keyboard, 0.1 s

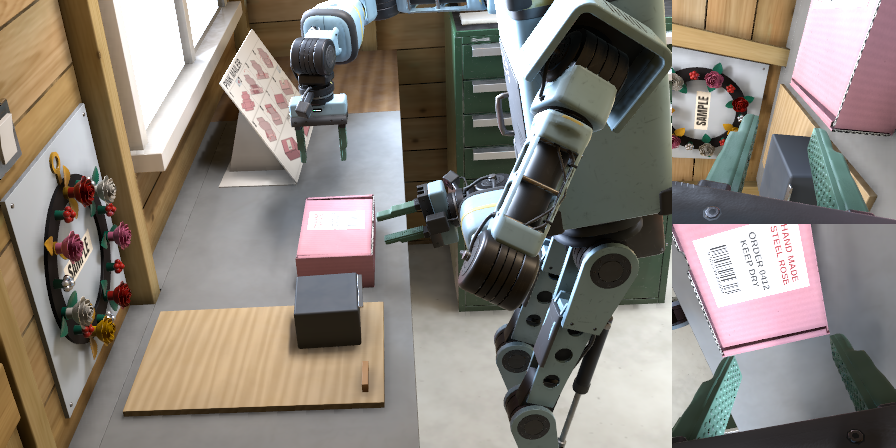R -85 732 1620, 1 100 0, -100 1 6, 70. L 30 791 1407, -97 24 6, 24 97 -1, 40. Base. Camera 920, -4 48 87, 100 8 0

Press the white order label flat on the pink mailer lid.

esc
